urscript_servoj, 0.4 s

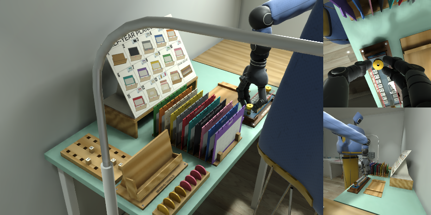R joints 86 47 -110 128 -73 -16 169, 539 -222 74, 0 1 -100, 100 -1 0, 25, tips 0 -24 176, 15 23 178, -15 23 178. Torso joints 813. Base. Camera -278 716 856, 71 -44 -56, -53 -85 0
servoj([1.5096, 0.8271, -1.9208, 2.2304, -1.2721, -0.2754, 2.9497])
rq_move(213)
set_thumb([0.000, -0.024, 0.176])
set_index([0.015, 0.023, 0.178])
set_middle([-0.015, 0.023, 0.178])
set_torso([0.813])
set_base([0.000, 0.000, 0.0000])

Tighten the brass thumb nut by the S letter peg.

servoj([1.5133, 0.8313, -1.9216, 2.2308, -1.2722, -0.2684, 2.6056])
rq_move(211)
set_thumb([0.000, -0.026, 0.176])
set_index([0.015, 0.024, 0.178])
set_middle([-0.015, 0.023, 0.177])
set_base([0.000, 0.000, 0.0002])
